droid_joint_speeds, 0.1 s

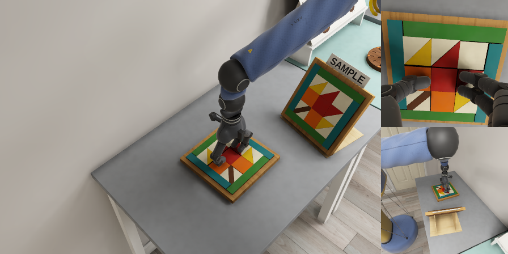R joints 106 29 -123 109 -62 5 -104, 718 -129 33, 0 0 -100, 2 -100 0, 53, tips 0 -38 162, 15 38 165, -15 37 165. Torso joints 715. Base. Camera 203 460 1045, 52 -43 -74, -68 -73 -6

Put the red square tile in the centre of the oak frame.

[0.09, 0.02, 0.05, 0.05, -0.07, 0.08, 0.03, 0.45, 0.000, -0.039, 0.004, 0.000, 0.023, 0.001, 0.000, 0.032, 0.001, 0.000, 0.000, 0.000, 0.00]
